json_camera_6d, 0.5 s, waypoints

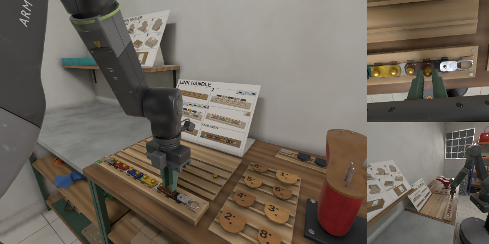R -38 169 482, 1 94 35, 81 19 -55, 14. Base. Camera 381, -1 -94 -35
{"arm": {"position": [-0.038, 0.169, 0.482], "rotation": [0.584, -0.293, 0.757, 0.811, 0.195, -0.551], "gripper": 0.014}, "base": [0.000, 0.000, 0.000]}

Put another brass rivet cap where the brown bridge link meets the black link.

{"arm": {"position": [-0.037, 0.176, 0.484], "rotation": [0.584, -0.292, 0.757, 0.811, 0.195, -0.551], "gripper": 0.008}, "base": [0.000, 0.000, 0.000]}
